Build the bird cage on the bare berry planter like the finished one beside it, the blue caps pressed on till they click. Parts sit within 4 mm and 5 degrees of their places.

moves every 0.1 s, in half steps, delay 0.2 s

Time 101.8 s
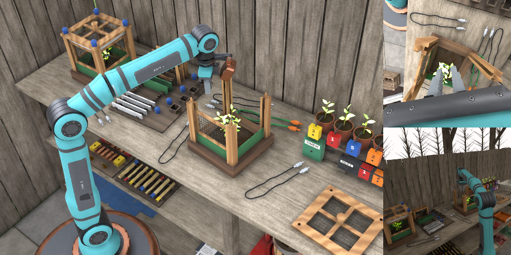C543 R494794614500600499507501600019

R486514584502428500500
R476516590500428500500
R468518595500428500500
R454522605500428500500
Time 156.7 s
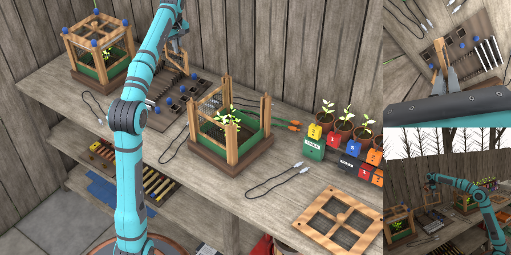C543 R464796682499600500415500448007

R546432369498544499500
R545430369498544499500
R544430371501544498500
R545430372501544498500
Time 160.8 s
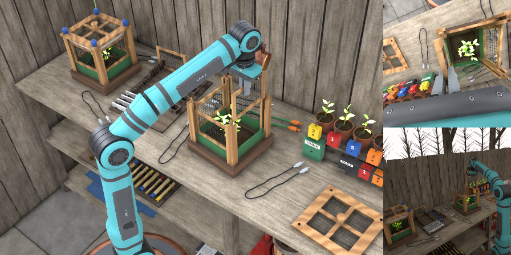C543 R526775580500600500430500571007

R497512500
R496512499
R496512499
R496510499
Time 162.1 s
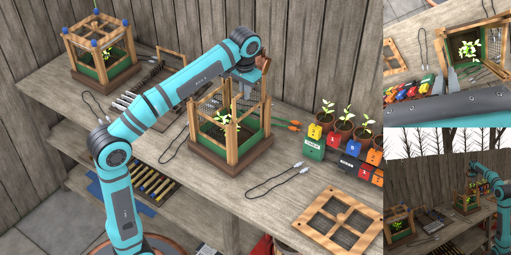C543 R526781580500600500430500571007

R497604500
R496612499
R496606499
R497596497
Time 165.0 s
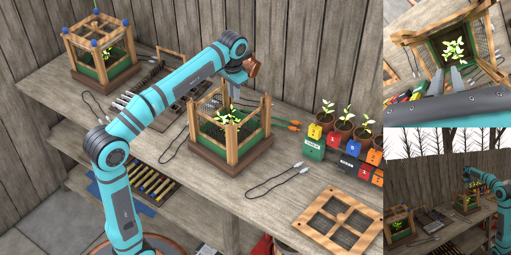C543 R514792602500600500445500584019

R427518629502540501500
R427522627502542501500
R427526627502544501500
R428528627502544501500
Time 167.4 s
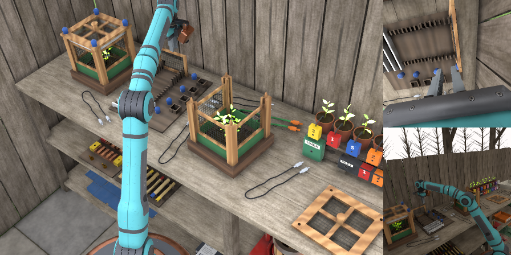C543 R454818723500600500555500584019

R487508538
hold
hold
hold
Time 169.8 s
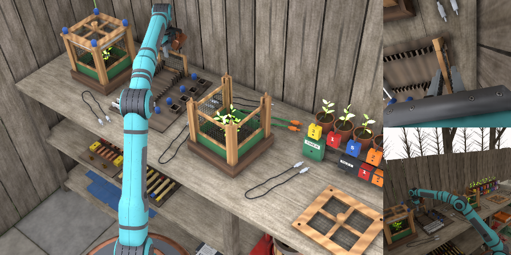C543 R446837738500600500558500581019

hold
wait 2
R500494497
R500478497
R500454497
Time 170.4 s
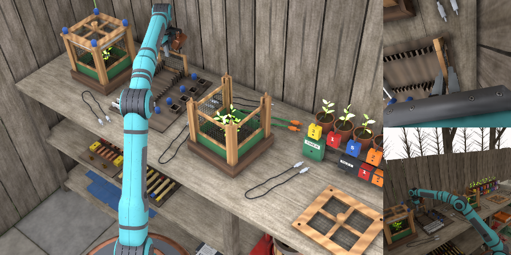C543 R446837738500600500558500581007

R499420498
R500392493
R509380471502504499500
R518382443503508500500
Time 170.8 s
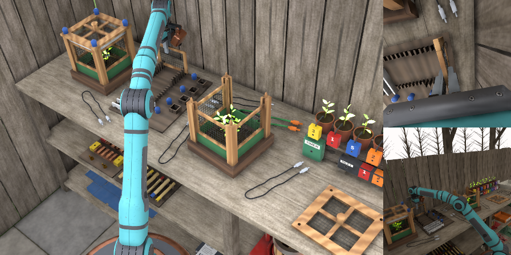C543 R446828738500600499558501581007

R527394411501510502500
R535404392500508500500
R537414381500506500500
R539418378500506500500
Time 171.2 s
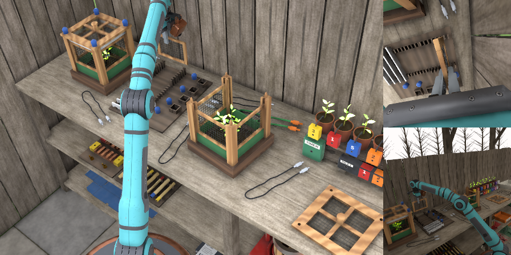C543 R449811728500600500562500579007

R540420376500506500500
R540422375500508500500
R542426375499508498500
R544428375499510498500
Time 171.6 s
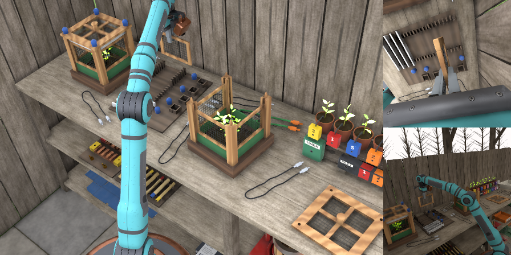C543 R455799709500600500564500577007

R546430373
R548432373500506500500
R552432372
R552434371500500500500
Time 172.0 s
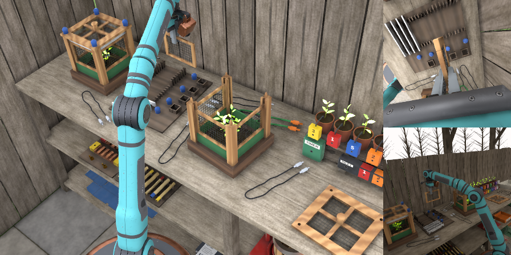C543 R462788689500600500568500574007

R555438370
R554440370
R556442372500498500500
R558442371
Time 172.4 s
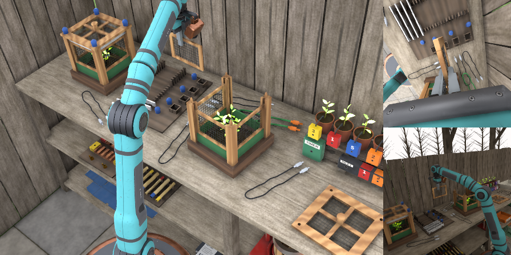C543 R471778669500600500568500574007

R558444371499498499500
R559446371499498499500
R562448371
R563448373500498500500
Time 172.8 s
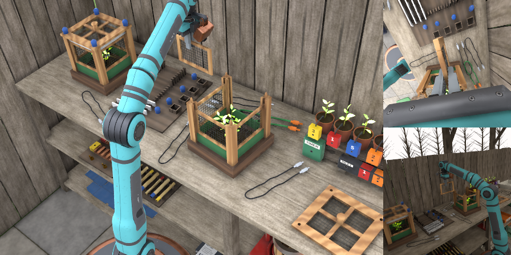C543 R480770649500600500567500574007

R568450375
R574450378499498499500
R581454383500498497500
R590458391502498496500
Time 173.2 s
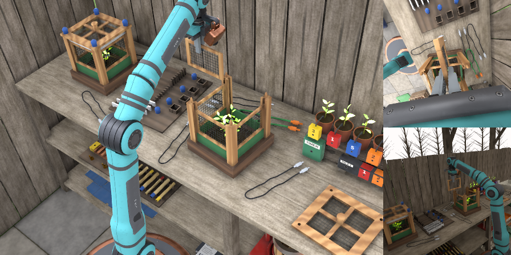C543 R491762630499600501566500575007

R605466416502502496500
R618480450502506496500
R626498496502510496500
R624518531500512497500
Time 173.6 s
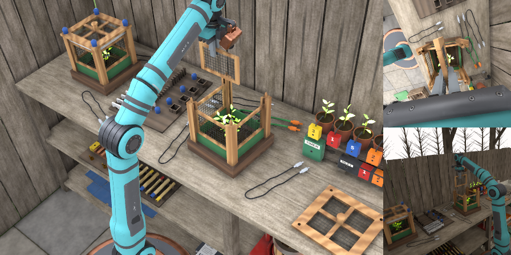C543 R506756615501600502566498575007

R601542543499510501500
R572562539496506504500
R539570523
R517566511
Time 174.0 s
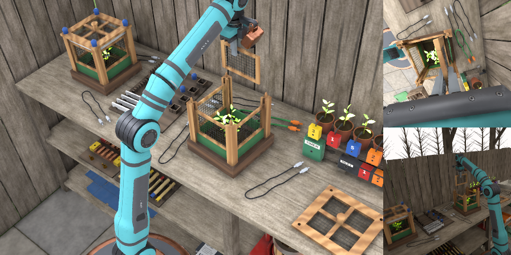C543 R524762621501600501570499571007

R504556501
R500546500
R499530499
hold
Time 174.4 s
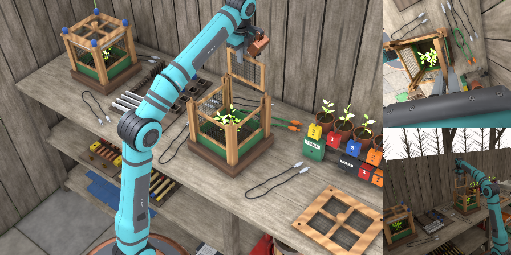C543 R526772622500600500571500571007

hold
hold
hold
hold
R497498500
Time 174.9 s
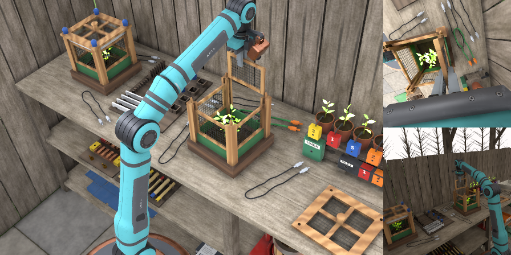C543 R527774622500600500571500571007

R496498501
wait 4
R497498500500502500500
R497500500
R497504500
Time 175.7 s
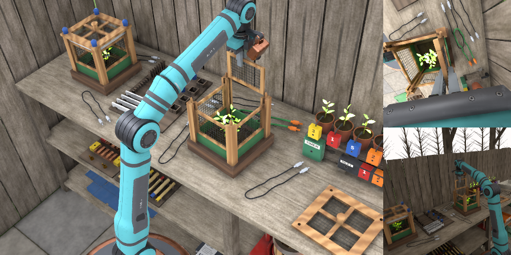C543 R526774622500600500571500571007

R497508500
R497510497
R497512497
R497514497
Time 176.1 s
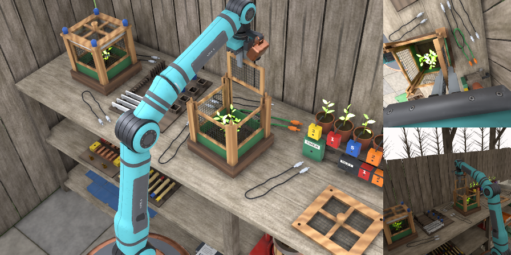C543 R526775623500600500571500570007

R499514499
R499514499
R499510499
hold
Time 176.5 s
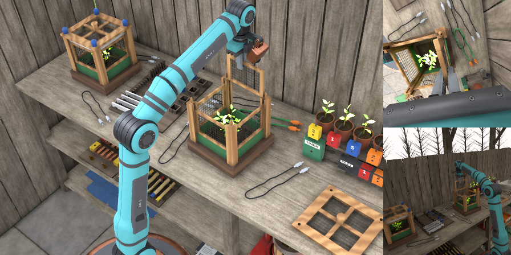C543 R526778622500600500571500570007

hold
hold
R497500500
R497514500
R497534500
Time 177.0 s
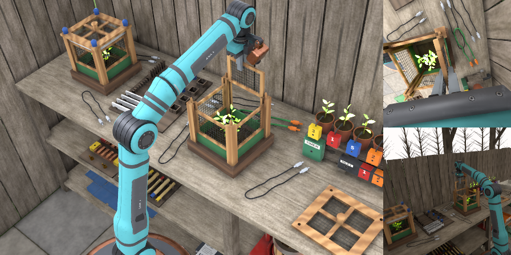C543 R526779622500600500571500570007

R499562499
R499586499
R499604499
R499612499
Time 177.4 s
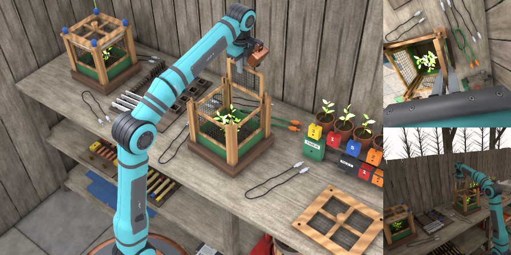C543 R526785623500600500571500570007

R497606497
R497594497
R497572497
R497554497
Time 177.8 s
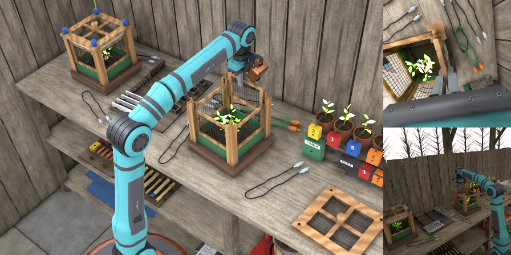C543 R526801623500600500571500570007

R499540499
R499530499
hold
R497508500
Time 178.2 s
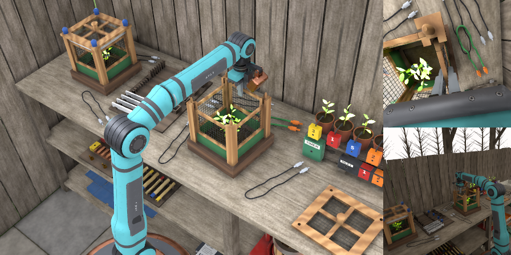C543 R526812622500600500571500570007

hold
hold
hold
R499500499500500500512
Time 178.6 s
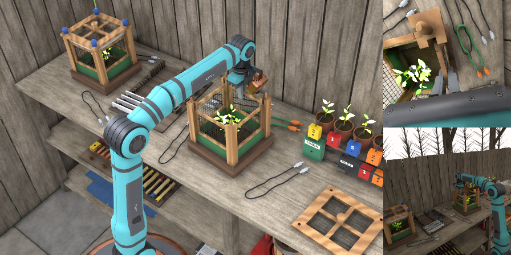C543 R526814622500600500571500570007

hold
R499498499
hold
R499494499
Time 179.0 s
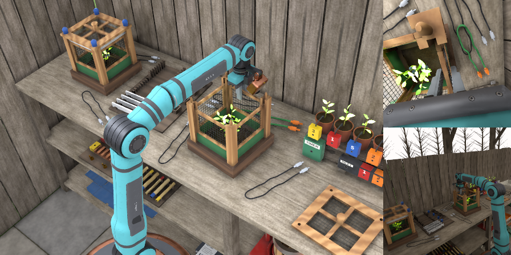C543 R526814622500600500571500570019

R499478499
R499456499
R497422500
R493396499
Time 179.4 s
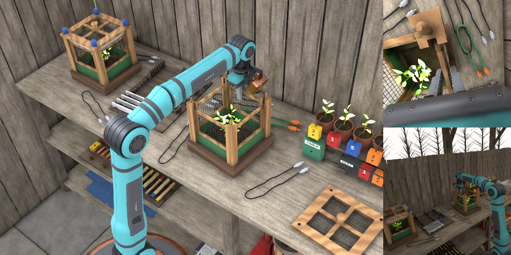C543 R526813622500600500571500570019

R469386500500498500500
R438392500
R401420501500496500500
R374452501500494500500
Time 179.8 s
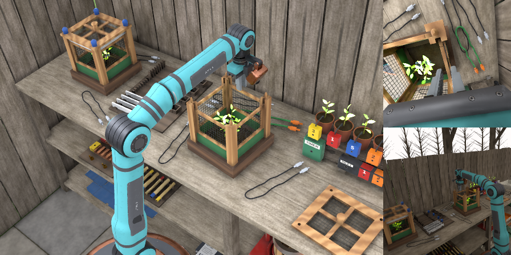C543 R524798623500600500571500571019

R361486502500492500500
R354506503
R356520508501494501500
R358530512501494501500
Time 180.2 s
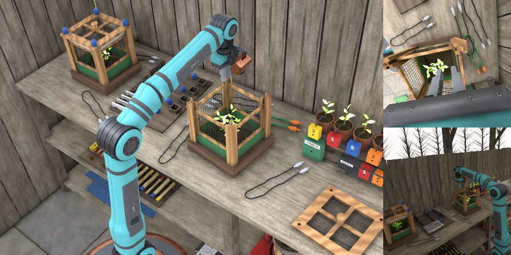C543 R505790623501600500569500573019

R362536521501492501500
R364542529
R369548539501494501500
R372554548
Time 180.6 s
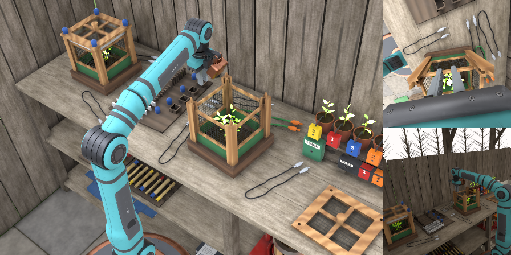C543 R483795626501600500566500575019

R378558555
R383562563
R389566570
R394568576
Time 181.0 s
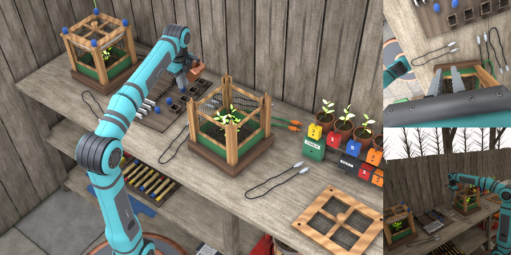C543 R463804633501600500564500576019

R400570579
R404572581
R406572584
R407572586
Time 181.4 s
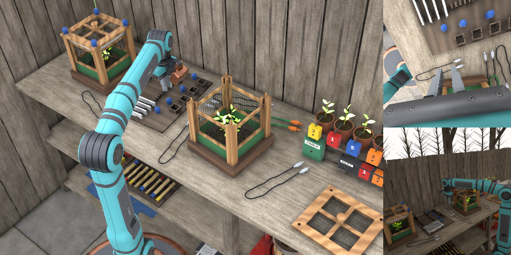C543 R447815645501600500564500576019

R409572587
R410572589
R411570590500498500500
R414570593498494501500
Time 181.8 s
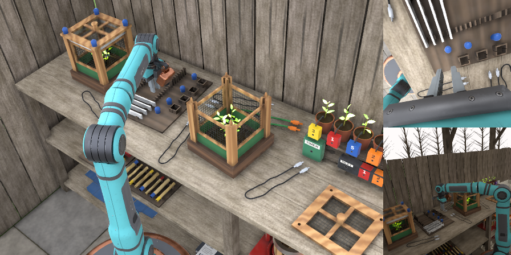C543 R434825657501600500564500577019

R421566592501490502500
R432562587501490502500
R448552570501490502500
R464540551501492502500
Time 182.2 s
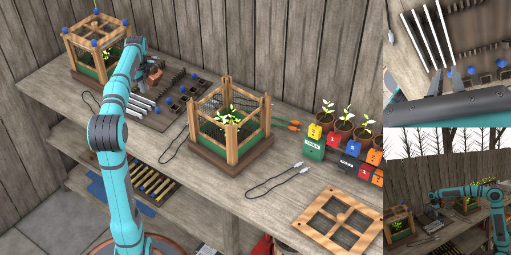C543 R419838674500600499562500579019

R479524528
hold
hold
hold
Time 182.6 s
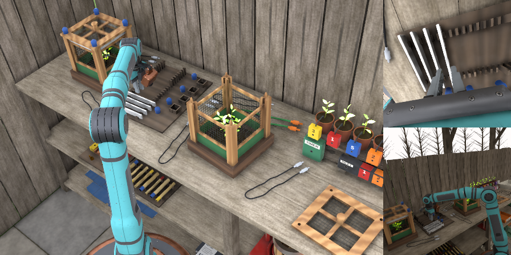C543 R413844682500600500559500581019

hold
hold
hold
R502498496
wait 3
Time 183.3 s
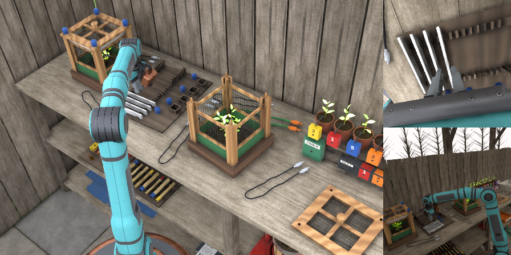C543 R413845682500600500558500581019

hold
R500512497
R499528498
R496548501
R494556502
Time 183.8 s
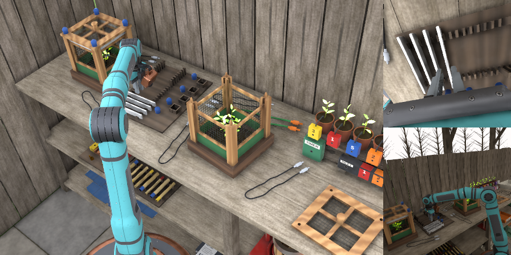C543 R413846682500600500559500581019

R496554501
R497544500
R499526498
hold
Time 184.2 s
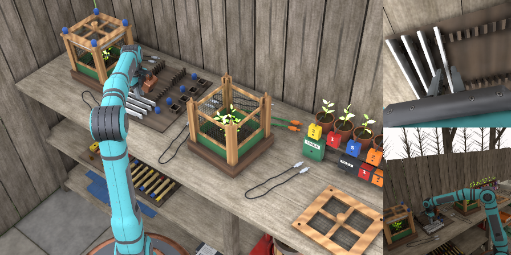C543 R412855683500600500559500581019

R500502497
hold
hold
hold
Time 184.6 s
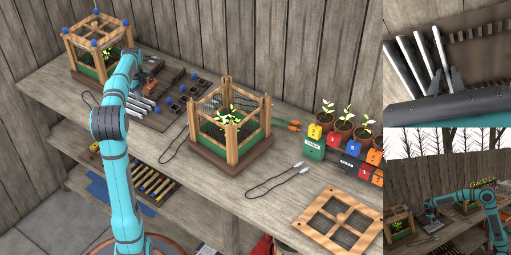C543 R412857683500600500559500581019

R500496497500500500481
hold
hold
hold
R500486497
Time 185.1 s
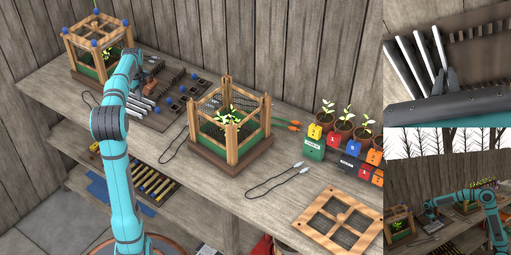C543 R412857683500600500559500581007

R500466497
R502434496
R505400494500498500500
R517376483500492500500
R534368468500484500500
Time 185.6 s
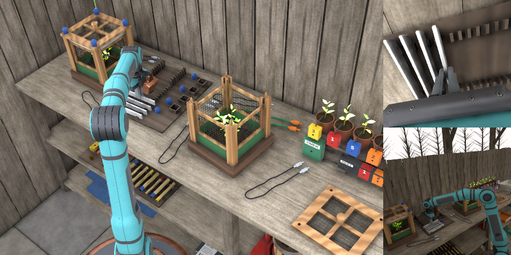C543 R412852683500600500559500581007

R551368454500478500500
R565372442500476500500
R573376436500476500500
R577382433500478500500
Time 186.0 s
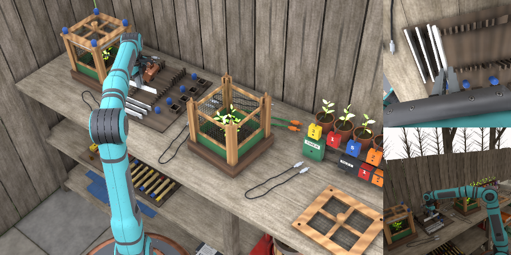C543 R417831678500600500551500586007

R579386428500478500500
R583390428499478498500
R586394423499476498500
R591398422499476498500
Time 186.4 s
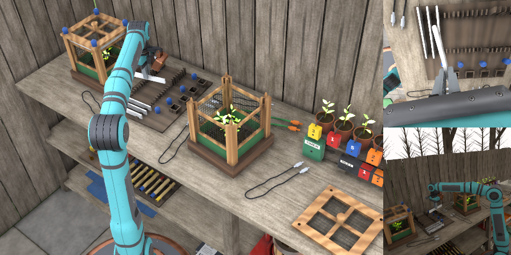C543 R430813668499600500540500591007

R594404421500474500500
R598408417500470500500
R602418416500466500500
R606424414499462498500
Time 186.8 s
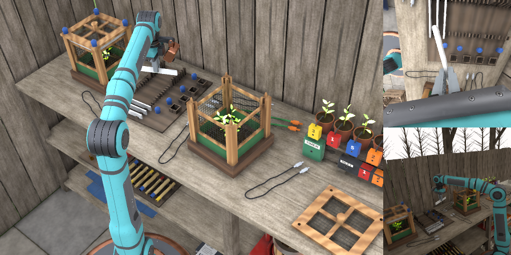C543 R444797656499600500527500596007

R610432411500460498500
R614438411500458498500
R616448410500458498500
R618454409500458498500
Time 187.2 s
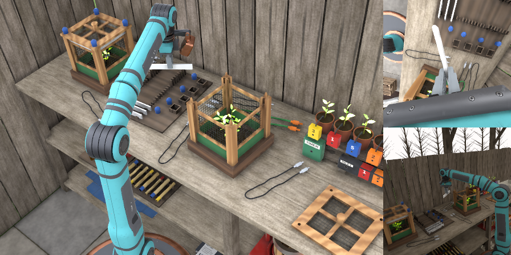C543 R461785643500600500507500600007

R618460408500460498500
R617464406500460500500
R617468404500460500500
R618474402500458500500
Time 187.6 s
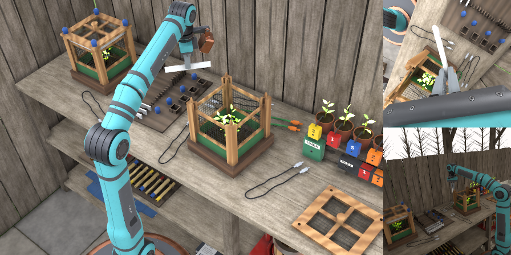C543 R479778629500600500484500599007

R617480399499458498500
R615484397499458498500
R614488395499460497500
R613496392499460497500
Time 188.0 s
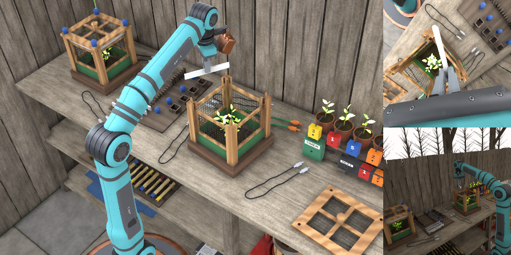C543 R498774614499600500462499593007

R611506393498462499500
R609518392498462499500
R598538401500464500500
R584564415500468500500
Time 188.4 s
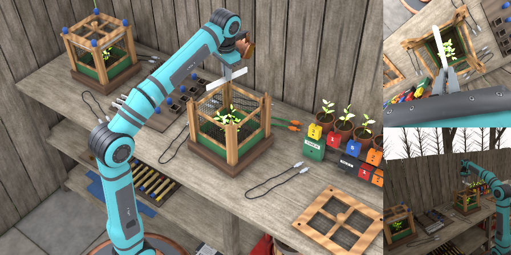C543 R514774600500600500445500584007

R559578440498476499500
R535580464
R514570485
R501558496
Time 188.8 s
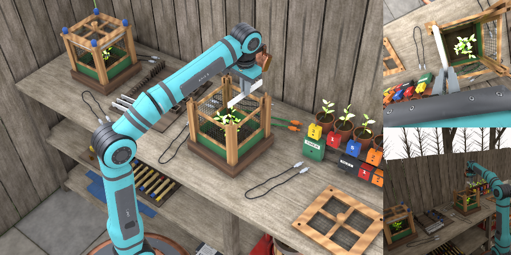C543 R528782585499600500431499573007

R499542499501500499500
R497524500
hold
hold
